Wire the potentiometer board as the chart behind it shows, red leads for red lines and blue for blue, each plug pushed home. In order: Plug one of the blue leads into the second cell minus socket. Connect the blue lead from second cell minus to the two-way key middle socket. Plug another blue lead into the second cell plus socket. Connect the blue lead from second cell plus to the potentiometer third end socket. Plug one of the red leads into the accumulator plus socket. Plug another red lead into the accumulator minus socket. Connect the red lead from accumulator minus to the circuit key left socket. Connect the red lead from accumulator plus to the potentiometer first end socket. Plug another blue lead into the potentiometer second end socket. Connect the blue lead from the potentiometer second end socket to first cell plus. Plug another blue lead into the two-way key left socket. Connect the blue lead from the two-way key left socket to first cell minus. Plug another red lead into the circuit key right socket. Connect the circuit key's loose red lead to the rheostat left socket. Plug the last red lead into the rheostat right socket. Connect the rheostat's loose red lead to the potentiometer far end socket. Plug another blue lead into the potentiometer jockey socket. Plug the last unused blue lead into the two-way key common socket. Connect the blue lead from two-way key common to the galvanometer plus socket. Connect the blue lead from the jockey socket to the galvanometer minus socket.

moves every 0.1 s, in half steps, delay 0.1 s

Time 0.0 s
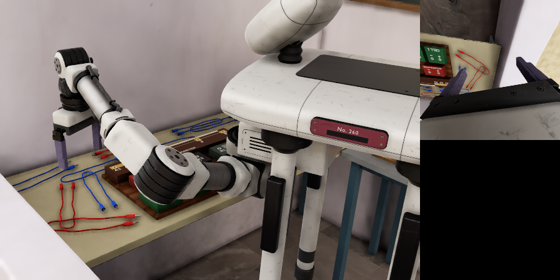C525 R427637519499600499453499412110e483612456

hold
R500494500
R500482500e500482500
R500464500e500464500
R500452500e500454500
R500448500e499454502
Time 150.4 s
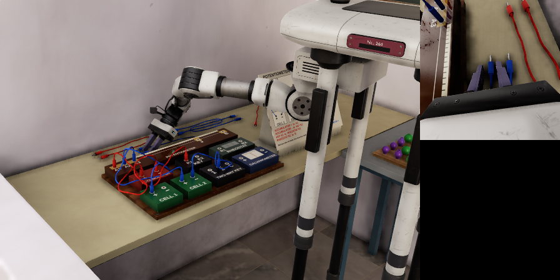C525 R444714683446567449431500573026e491628639

hold
hold
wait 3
R501476496503500499500
R504442495504500495500
R511412489514496486500
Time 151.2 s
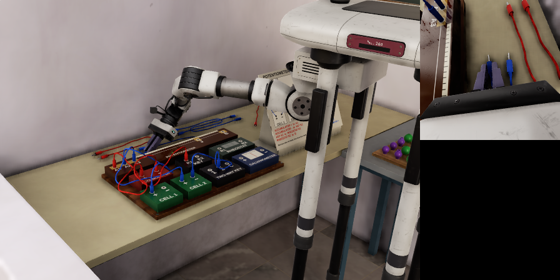C525 R444713683446567449431500573010e491626638

R520406482524492477500
R530406473528490470500
R541410466531490469500
R550414457530490471500
R558420449530490471500
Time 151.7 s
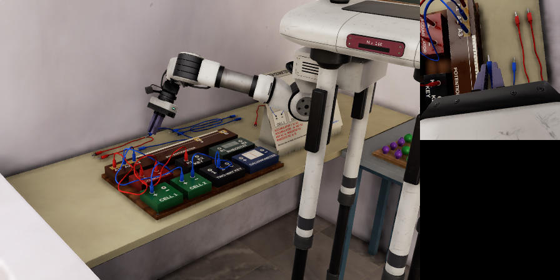C525 R449692679461583460428500569010e489609617

R564430443530490471500
R570438439530490471500
R575448436531492473500
R579456433531492473500
R582468430531490473500
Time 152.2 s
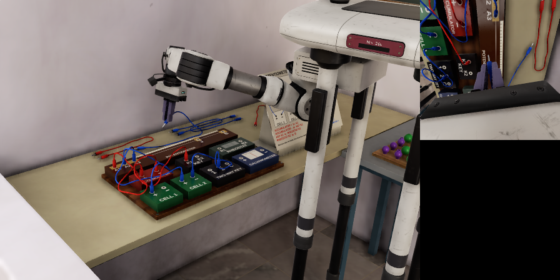C525 R466673664486598484422499563010e494600584

R583478429533490474500e559538362
R585492427536490473500
R584504429538490472500
R579520433541490471500
R571534441543490471500
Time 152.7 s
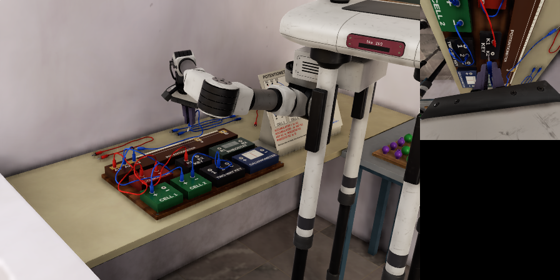C525 R490668644511598518416499555010e512610548

R556550453543488471500
R543562465542488473500
R529578479537492480500e589626463
R518586487529494485500e571610482
R508576495516496491500e542572497
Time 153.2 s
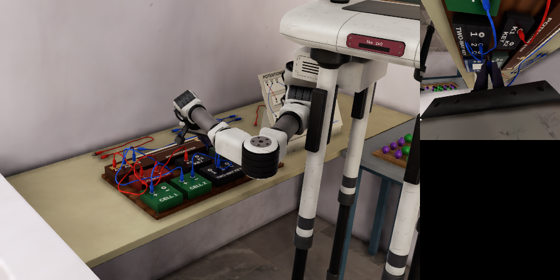C525 R504683633528579555411500547010e538641527

R503558497e519538501
R501530498e506514500
R498510499e500502500
hold
R500500500
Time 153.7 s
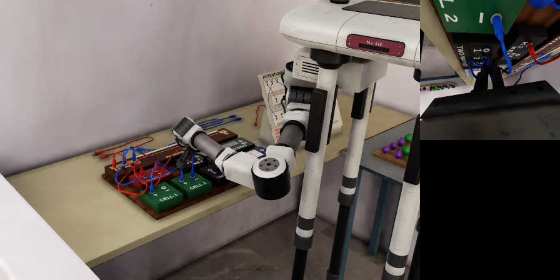C525 R505695632530573561411500545010e544652527

hold
hold
hold
hold
hold
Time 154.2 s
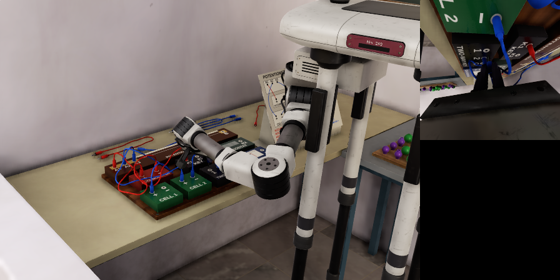C525 R505695632530574561411500545010e544652527

hold
hold
R504506501501500496500
R507512503502500494500
R505514504
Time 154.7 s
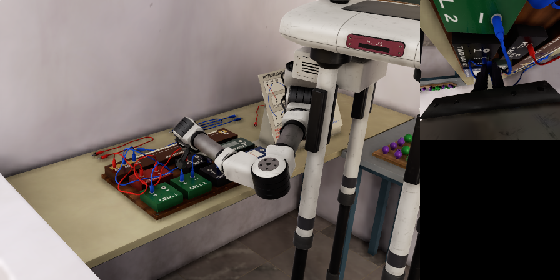C525 R505695632531573561411500545010e544652527

R501514503
R500516500
R500516500
R500510500
R500504500
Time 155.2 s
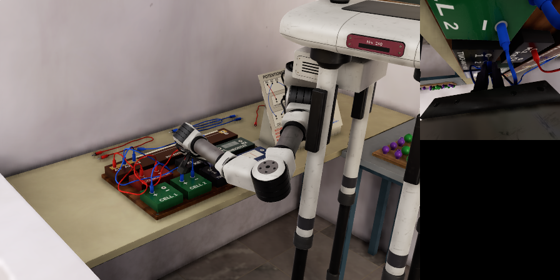C525 R506699633532572561411502545010e544654527

hold
hold
hold
R500510500
R500522500
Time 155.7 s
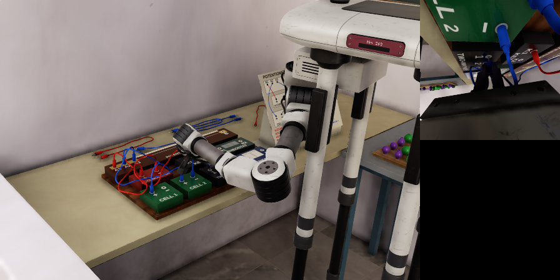C525 R506700633532572561411502545010e544654527

R500530500
R500528500
R500526500
R500518500498500499500
hold
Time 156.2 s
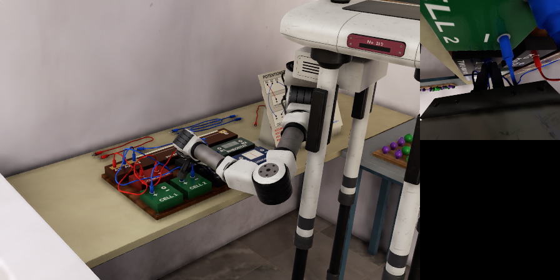C525 R506703633532571563411501545010e545656527

hold
R500508500
R500500500496500500512
hold
R500498500
